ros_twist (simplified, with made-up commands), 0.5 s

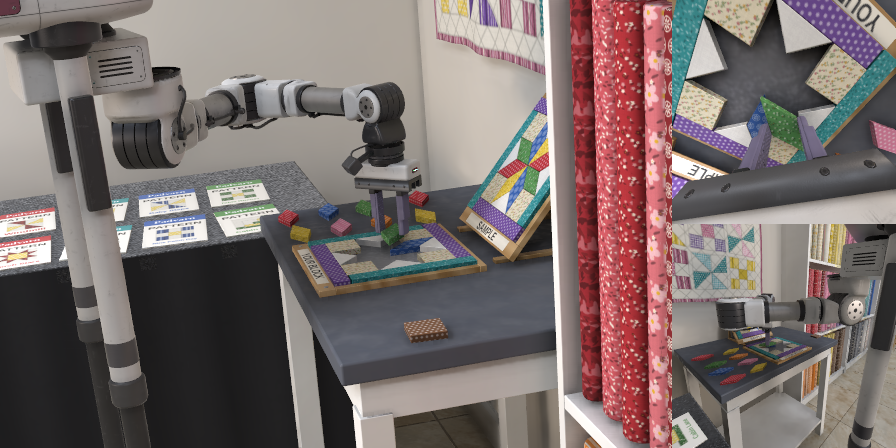R 635 -70 46, 1 0 -100, -58 82 0, 38. Base. Camera -121 -1822 619, 33 90 -28, 92 -37 -9

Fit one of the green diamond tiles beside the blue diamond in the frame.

twist: {linear: {x: -0.003, y: 0.000, z: -0.013}, angular: {x: 0.00, y: 0.00, z: -0.02}}
gripper: {position: 0.034}
cmd_vel: {linear: {x: 0.000, y: 0.000}, angular: {z: 0.000}}
